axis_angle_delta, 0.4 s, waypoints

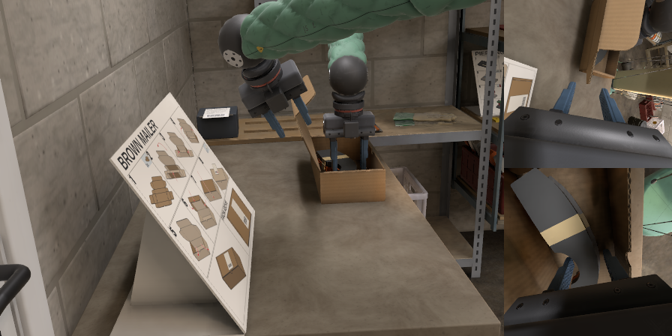R 647 -33 40, 0 0 -100, -100 1 0, 55. L 784 166 197, -38 -44 -82, -91 3 41, 45. Base. Camera 837 1195 463, 3 -95 -32, -100 -1 -6

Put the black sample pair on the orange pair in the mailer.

right position: 0.1 -0.2 3.7; rotation: -0.30 0.95 -0.02 0.1; gripper: 5.5
left position: 0.1 0.0 -0.1
